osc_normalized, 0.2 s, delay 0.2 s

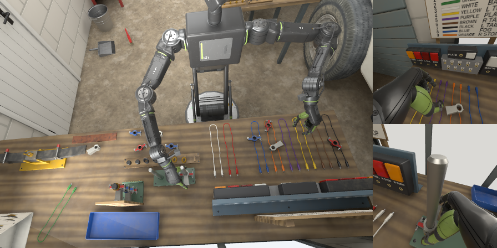R 693 -205 88, -1 50 -86, 100 3 0, 63, tips 15 -6 125, 15 100 125, 6 45 69, -10 41 61, -22 40 55. L 510 376 214, 27 -38 -89, -81 -59 0, 24, tips 15 -20 124, 15 -74 125, 7 -43 74, -10 -41 65, -21 -40 59. Base. Camera 866 -91 1167, -41 -8 -91, 3 99 -11

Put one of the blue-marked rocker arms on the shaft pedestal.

[-0.077, -0.077, 0.116, -0.003, 0.001, -0.028, -0.33, -0.001, -0.006, 0.000, 0.000, 0.000, 0.000, 0.000, 0.000, 0.000, 0.000, 0.000, 0.000, 0.004, -0.002, 0.009, 0.000, 0.000, 0.000, 0.000, 0.000, 0.000, 0.49, 0.000, 0.000, 0.000, 0.000, 0.000, 0.000, 0.000, 0.000, 0.000, 0.000, 0.000, 0.000, 0.000, 0.000, 0.000, 0.000, 0.000, 0.000]
